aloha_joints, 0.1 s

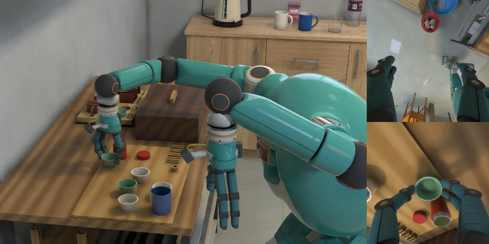R joints 111 62 -67 85 92 -95 104, 593 -205 44, 0 -1 -100, 57 -82 1, 48, tips 0 -33 146, 12 32 147, -12 32 147. L joints 154 108 -93 97 -71 115 -67, 424 454 243, 0 0 -100, 0 -100 0, 126, tips 0 75 145, 12 -74 147, -12 -74 147. Torso joints 317. Base. Camera 720 1471 876, -19 -90 -39, -98 21 0
[2.694, 1.883, -1.627, 1.686, -1.236, 2.013, -1.167, 1.00, 0.000, 0.075, 0.145, 0.012, -0.074, 0.147, -0.012, -0.074, 0.147, 1.946, 1.090, -1.165, 1.491, 1.602, -1.665, 1.810, 0.38, 0.000, -0.033, 0.146, 0.012, 0.032, 0.147, -0.012, 0.032, 0.147, 0.317, 0.000, 0.000, 0.000]

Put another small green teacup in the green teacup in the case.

[2.694, 1.883, -1.626, 1.686, -1.236, 2.014, -1.166, 1.00, 0.000, 0.075, 0.145, 0.012, -0.074, 0.147, -0.012, -0.074, 0.147, 1.946, 1.091, -1.165, 1.492, 1.602, -1.665, 1.810, 0.26, 0.000, -0.026, 0.145, 0.012, 0.028, 0.146, -0.012, 0.028, 0.146, 0.317, 0.000, 0.000, 0.000]
